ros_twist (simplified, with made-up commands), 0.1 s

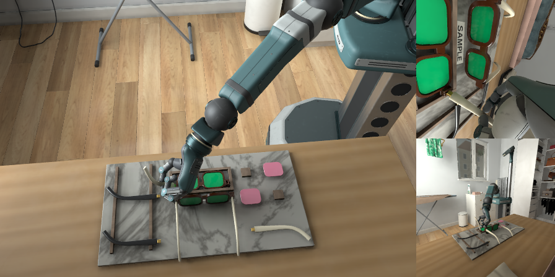R 621 647 82, 84 10 -53, -26 93 -25, 1, tips 17 34 106, 19 56 108, 6 45 64. Base. Camera 450 1030 846, 7 -58 -81, -99 -12 0

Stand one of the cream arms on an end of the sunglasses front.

twist: {linear: {x: -0.002, y: -0.012, z: 0.010}, angular: {x: 0.27, y: -0.10, z: -0.05}}
gripper: {position: 0.000}
thumb: {thumb_x: 0.000, thumb_y: 0.000, thumb_z: 0.000}
index: {index_x: 0.000, index_y: 0.000, index_z: 0.000}
middle: {middle_x: 0.000, middle_y: 0.000, middle_z: 0.000}
cmd_vel: {linear: {x: 0.000, y: 0.000}, angular: {z: 0.00}}
